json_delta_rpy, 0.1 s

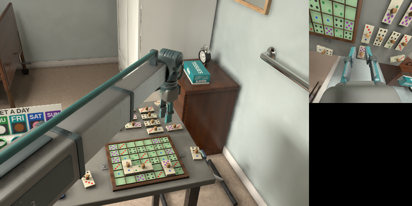R 333 -776 883, 0 0 -100, 97 -23 0, 26. Base. Camera -230 -140 1485, 59 -60 -54, -69 -72 4

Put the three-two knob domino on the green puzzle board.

{"arm": {"position": {"x": 20.7, "y": -18.7, "z": -0.5}, "rotation": {"roll": 0.1, "pitch": 0.1, "yaw": 2.3}}}
